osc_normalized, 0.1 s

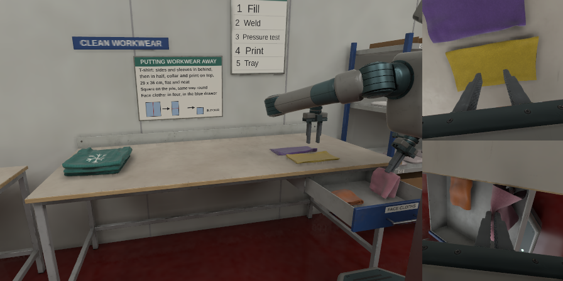R 334 -169 782, 0 54 -84, 0 -84 -54, 8. L 574 131 907, -1 1 -100, 0 -100 -1, 49. Base. Camera -725 997 1285, 95 -19 -24, -20 -98 -2

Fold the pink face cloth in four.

[-0.003, 0.031, -0.032, -0.090, 0.000, 0.002, 0.91, 0.000, 0.000, 0.000, 0.000, 0.000, 0.000, 0.24, 0.000, 0.000, 0.000]
